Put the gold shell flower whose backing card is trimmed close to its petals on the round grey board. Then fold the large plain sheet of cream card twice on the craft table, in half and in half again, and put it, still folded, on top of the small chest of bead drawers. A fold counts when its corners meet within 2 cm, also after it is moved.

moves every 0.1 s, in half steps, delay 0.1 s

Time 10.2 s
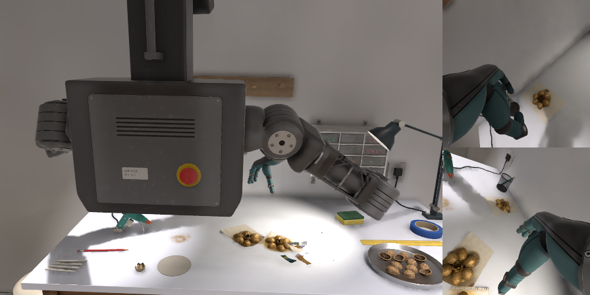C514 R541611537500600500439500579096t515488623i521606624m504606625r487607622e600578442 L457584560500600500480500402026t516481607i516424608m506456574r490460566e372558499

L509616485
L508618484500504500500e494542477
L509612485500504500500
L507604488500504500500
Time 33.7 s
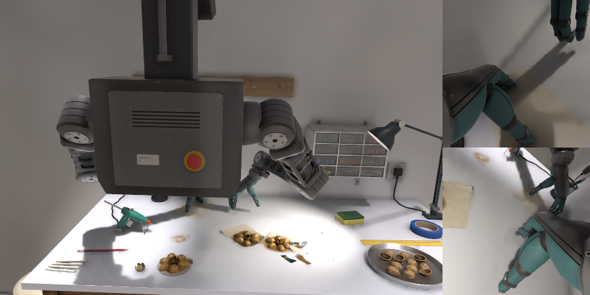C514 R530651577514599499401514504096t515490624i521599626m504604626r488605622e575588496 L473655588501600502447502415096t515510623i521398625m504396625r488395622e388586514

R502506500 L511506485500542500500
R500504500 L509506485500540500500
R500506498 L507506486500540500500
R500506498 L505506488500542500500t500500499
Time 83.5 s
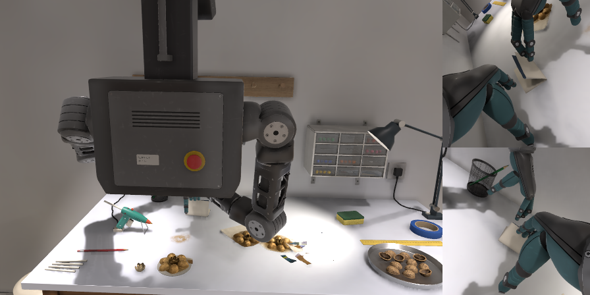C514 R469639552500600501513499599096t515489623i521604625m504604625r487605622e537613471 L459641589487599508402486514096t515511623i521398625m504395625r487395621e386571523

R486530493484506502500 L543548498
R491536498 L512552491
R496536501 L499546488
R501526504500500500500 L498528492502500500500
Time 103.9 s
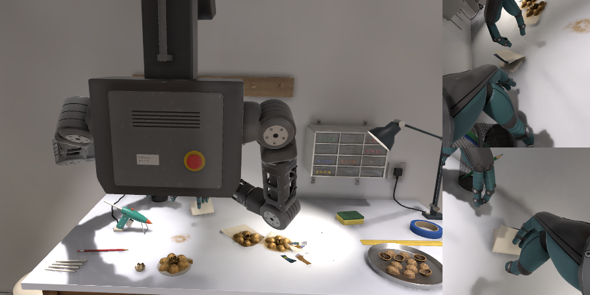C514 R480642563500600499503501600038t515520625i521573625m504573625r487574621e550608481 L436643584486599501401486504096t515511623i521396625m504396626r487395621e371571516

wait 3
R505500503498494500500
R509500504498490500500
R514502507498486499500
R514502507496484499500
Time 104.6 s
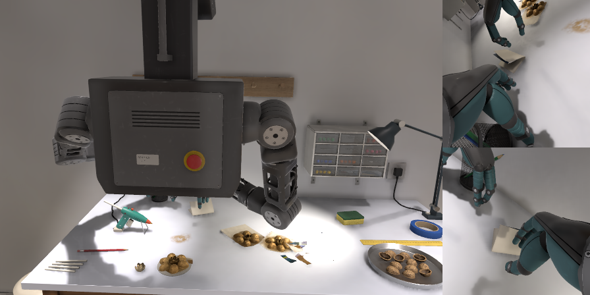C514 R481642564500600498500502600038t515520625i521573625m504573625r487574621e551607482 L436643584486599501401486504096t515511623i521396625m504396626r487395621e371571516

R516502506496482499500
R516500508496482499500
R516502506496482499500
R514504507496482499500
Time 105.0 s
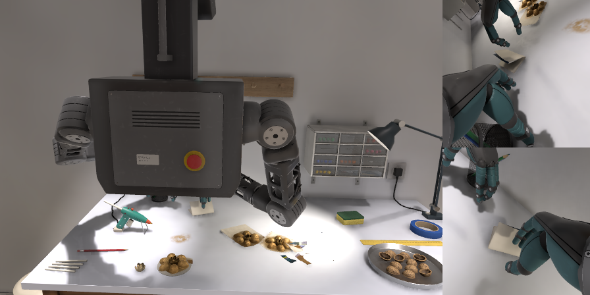C514 R484642565501600496488504599038t515520625i521573625m504573625r487574621e555606483 L436643584486599501401486504096t515511623i521396625m504396626r487395621e371571516

R514504507496482501500
R514502507496482501500
R516500506496482499500
R514502507496482499500
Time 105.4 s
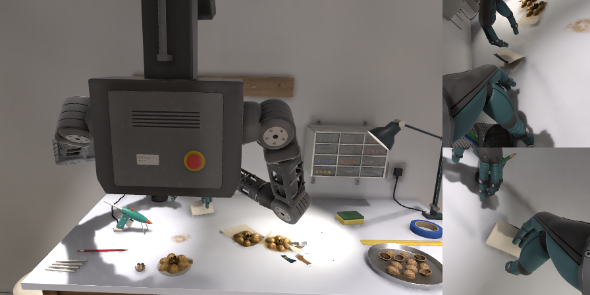C514 R487643566502600493476507597038t515520625i521573625m504573625r487574621e559604484 L436643584486599501401486504096t515511623i521396625m504396626r487395621e371571516

R512506507496484499500
R510512508498486499500
R506526509498490500500
R503540512
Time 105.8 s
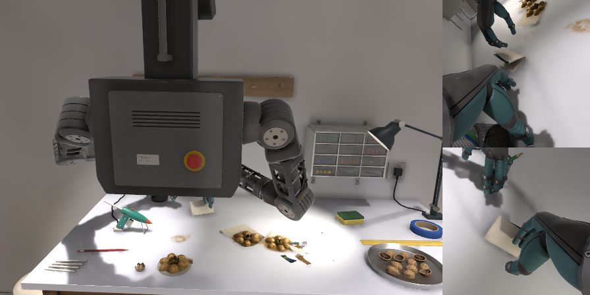C514 R489644567504599491465510593038t515520625i521573625m504573625r487574621e562602486 L436643584486599501401486504096t515511623i521396625m504396626r487395621e371571516

R499546513
R495540514
R494530510
R499524504
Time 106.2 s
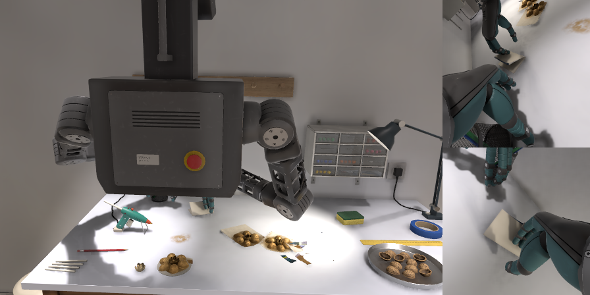C514 R489652570503599490463510592038t515520625i521573625m504573625r487574621e560602486 L436643584486599501401486504096t515511623i521396625m504396626r487395621e371571516

R501522498i501501500
R501524498
R501520498
R501520496i500503501m500502501
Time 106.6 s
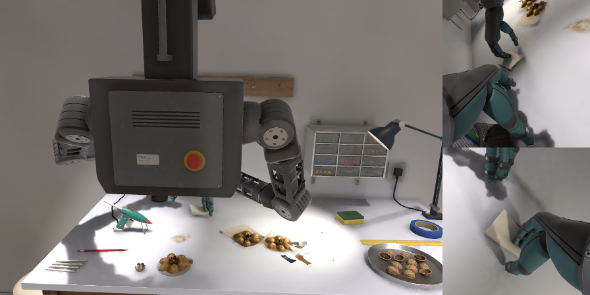C514 R489655571503600491463509593037t515520625i521571625m504572625r487574621e559603486 L436643585486599501401486504096t515511623i521396625m504396626r487395621e371571516

R502520491i500505502
Ri500506502m500504502
R502514491i501507502m500505502
R504510491495498497500i501508502m500506503
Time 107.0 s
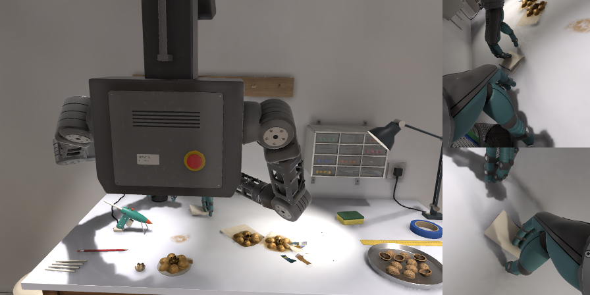C514 R489655571502600492463508593035t515520625i521569625m504570624r487574621e559603486 L436643585486599501401486504096t515511623i521396625m504396626r487395621e371571516

R505510497495486497500i501509501
R507512502497474497500i501508501m500506502
R508512508498466499500i501508501
R510512508498464499500
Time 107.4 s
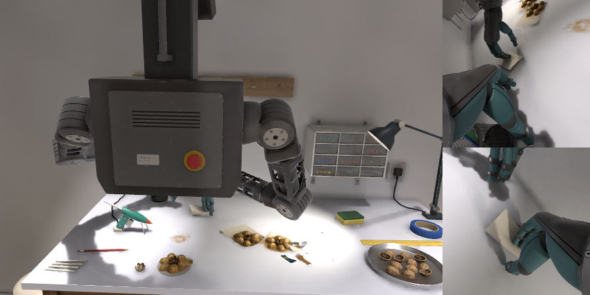C514 R489655572504600492455509589038t515520625i521573625m504572625r487574621e560602487 L436643584486599501401486504096t515511623i521396625m504396626r487395621e371571516

R508512508498464499500
R508514508497464497500
R506514509497464497500
R506514509497464497500i500505500
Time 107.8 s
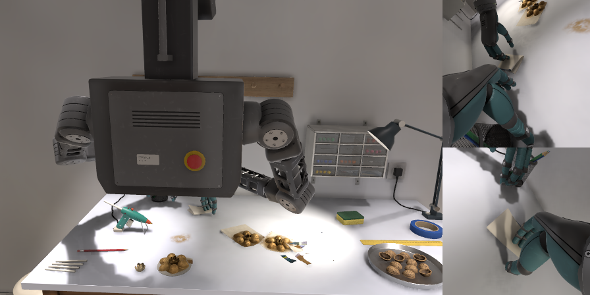C514 R491655574506600494435509576039t515520625i521574626m504574625r487574621e563598492 L436643585486599501401486504096t515511623i521396625m504396626r487395621e371571516

R506514509498464499500
R504514509498464499500i500504500
R502514510497464497500
R502514508497462497500m499503501
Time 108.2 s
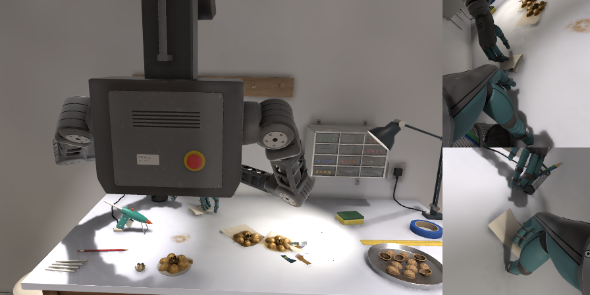C514 R491655577507600495419508558040t515520625i521575625m504574625r487574621e563595496 L436643585486599501401486504096t515511623i521396625m504396626r487395621e371571516

R500514508497462497500i500502501
R500514508497464497500
R498514509497464497500
R498514509497464497500i500502501
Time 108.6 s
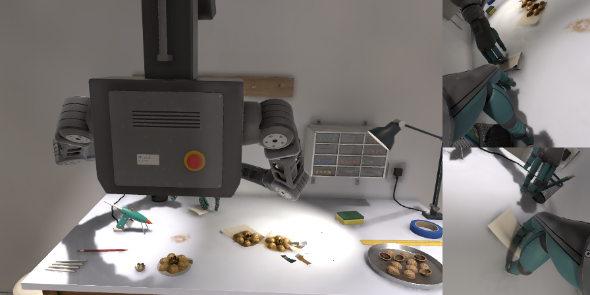C514 R491655580508600497407509536039t515520625i521574625m504573625r487574621e560592502 L436643585486599501401486504096t515511623i521396625m504396626r487395621e371571516

R498514507499462496500
R498514507499466496500
R499514502499476496500
hold
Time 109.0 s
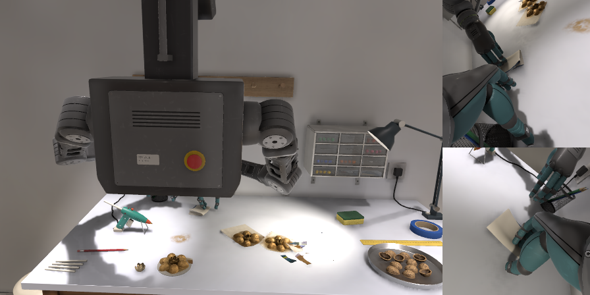C514 R490655582509600500401509512038t515520625i521573625m504573625r487574621e555588507 L436643585486599501401486504096t515511623i521396625m504396626r487395621e371571516

R501506494
R502496493i500504501m500503501
R507484494
R511472495e521488503
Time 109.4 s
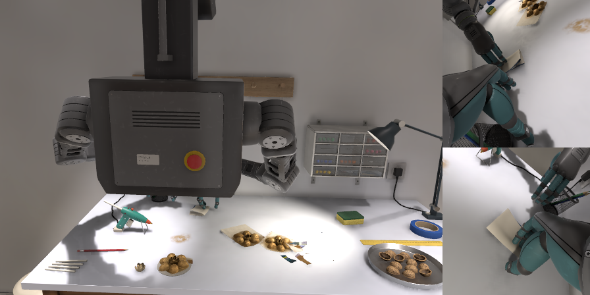C514 R490654583510600500401509508040t515520625i521574626m503575626r487574621e554588508 L436643585486599501401486504096t515511623i521396625m504396626r487395621e371571516

R522464497i500501500m501500500
R533462498i500499499m501498499
R536466497i500497499
R536474495m500498499
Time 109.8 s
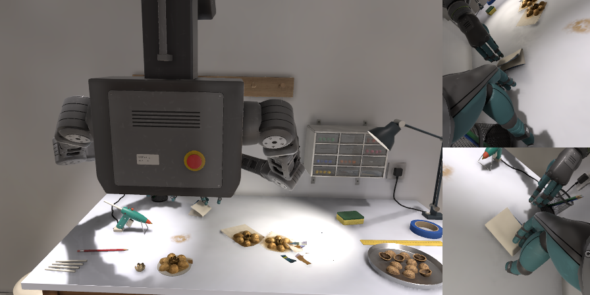C514 R494648582511599500401510508041t515520625i521576626m504576626r487574621e559586508 L436643585486599501401486504096t515511623i521396625m504396626r487395621e371571516

R524486498
R510496500
hold
hold
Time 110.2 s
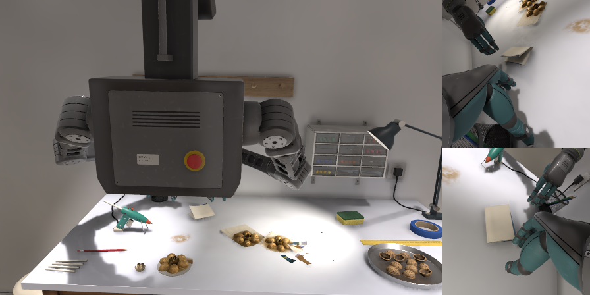C514 R499645582510599499401510508039t515520625i521574625m504574625r487574621e563585507 L436643584486599501401486504096t515511623i521396625m504396626r487395621e371571516

hold
hold
hold
R503496497500506500500t500489499i500511500m500511500r500512500
R509490494500512498500t500477499i500523500m500522500r500518501
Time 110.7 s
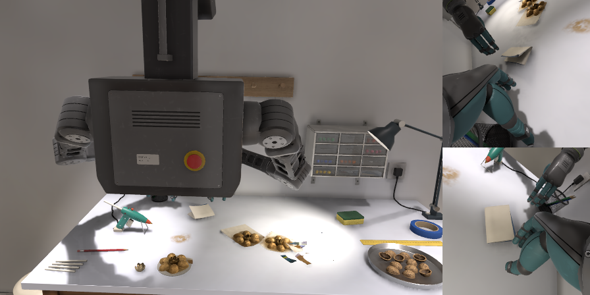C514 R499644582510599499401511508039t515520625i521574625m504574625r487574621e563585507 L436643584486599501401486504096t515511623i521396625m504396626r487395621e371571516

R518484489500518498500t500472499i500526500m500526501r500525501
R519480485499520496500t500479499m500521500r500521500
R519478479499524496500i500508500
R512478472499526496500i500504499r500506499
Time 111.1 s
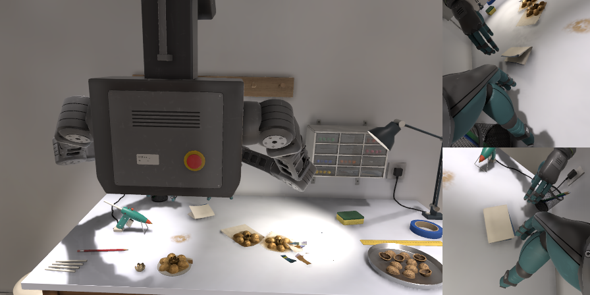C514 R502642580512599498402512518093t515493624i521600626m504600626r487599623e568585504 L436643584486599501401486504096t515511623i521396625m504396626r487395621e371571516

R503486468498530499500
R492492469498530499500
R485498465498530499500
R478500460500528498500
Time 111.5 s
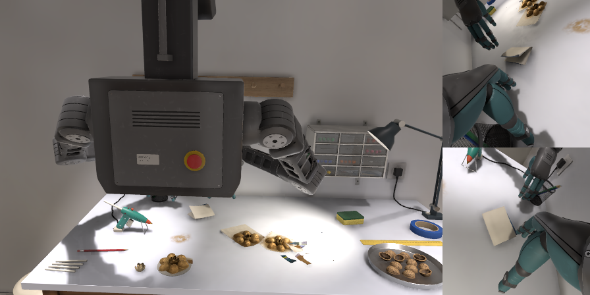C514 R503638574513599494408514537096t515490624i521604625m504605625r487605622e574586499 L436643584486599501401486504096t515511623i521396625m504396626r487395621e371571516

R474502455500528500500
R474502455500528500500
R474502455498530499500
R474502455498530499500
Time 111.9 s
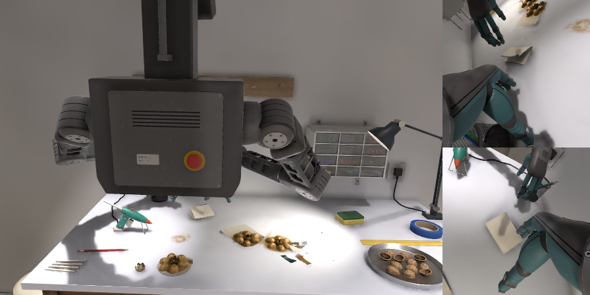C514 R498638565512599492417515554096t515490624i521604625m504605625r487605622e576589494 L436643584486599501401486504096t515511623i521396625m504396626r487395621e371571516

R474502455498530499500
R475502457500528500500
R475502457500528498500
R475502459500528498500
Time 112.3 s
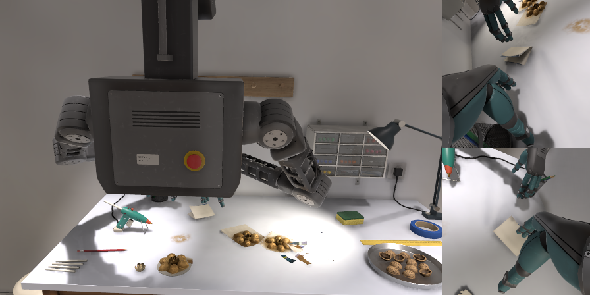C514 R493639556511599488430516570096t515490624i521604625m504605625r487605622e575593489 L436643584486599501401486504096t515511623i521396625m504396626r487395621e371571516

R474508463500526498500
R474520469500520498500
R473540482501512496500
R474554494503504495500
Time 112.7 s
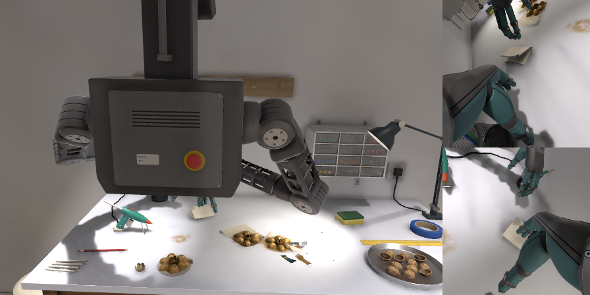C514 R488640549510599486444517581096t515490624i521604625m504605625r487605622e572597485 L436643584486599501401486504096t515511623i521396625m504396626r487395621e371571516

R479554505
R486542510e485506506
R496532507
R499524504
